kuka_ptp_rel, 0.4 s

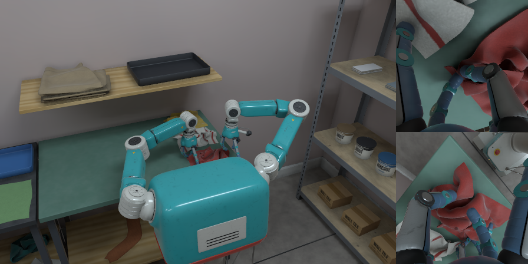R joints 113 82 -78 129 118 -89 -20, 353 -244 898, 0 1 -100, -2 100 1, 24, tips 0 -19 123, 94 0 111, 0 18 123, -92 0 112. L joints 102 11 -64 68 -93 98 -2, 471 -76 810, 0 -1 -100, 19 -98 1, 0, tips 0 6 120, 77 0 121, 0 -7 120, -85 0 118. Torso joints 243. Base. Camera -824 369 1858, 78 -30 -55, -35 -94 0

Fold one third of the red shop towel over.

R: PTP_REL {A1 0.08, A2 -1.66, A3 0.12, A4 0.00, A5 -0.10, A6 0.42, A7 1.10}
R: GRIP(31.4)
R: SET_thumb({thumb_x 0.0, thumb_y -3.8, thumb_z 0.3})
R: SET_middle({middle_x 0.0, middle_y 3.6, middle_z -0.1})
L: PTP_REL {A1 1.26, A2 0.73, A3 0.90, A4 0.25, A5 1.05, A6 1.29, A7 0.84}
